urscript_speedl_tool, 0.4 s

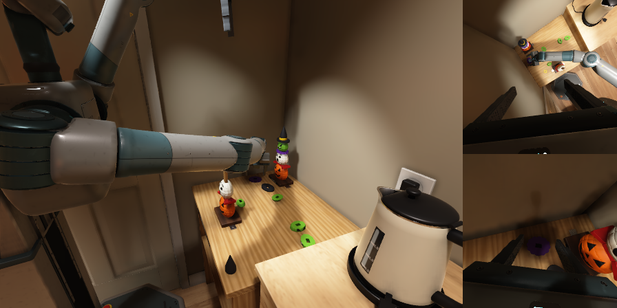R 115 532 1018, 4 83 56, 100 0 -7, 85. L -4 -136 914, 7 100 -1, -9 0 -100, 128. Base. Camera 577, -1 38 93, 100 3 0

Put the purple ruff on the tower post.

speedl(in_tool([-0.026, 0.000, 0.037, 0.00, 0.00, 0.00]), a=5) # right
rq_move(86) # right
speedl(in_tool([0.000, 0.000, 0.000, 0.00, 0.00, 0.00]), a=5) # left
rq_move(0) # left
set_base([0.000, 0.000, 0.000])
